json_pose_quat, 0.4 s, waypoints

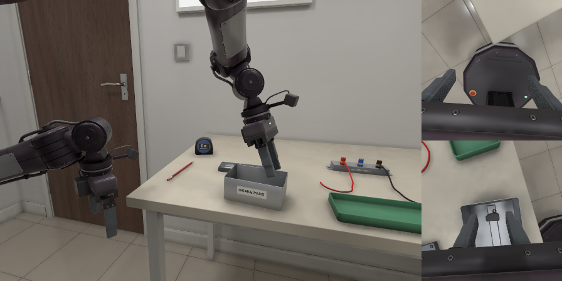R 623 -153 843, 13 -34 -93, -94 -35 0, 42. L 294 88 723, 0 0 -100, 0 -100 0, 110. Camera 163 -444 1044, 64 72 -25, 75 -66 1
{"right": {"position": [0.623, -0.153, 0.843], "rotation": [0.103, 0.809, -0.559, 0.152], "gripper": 0.042}, "left": {"position": [0.294, 0.088, 0.723], "rotation": [0.000, -1.000, 0.000, 0.001], "gripper": 0.110}}

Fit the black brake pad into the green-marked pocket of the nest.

{"right": {"position": [0.624, -0.152, 0.789]}}
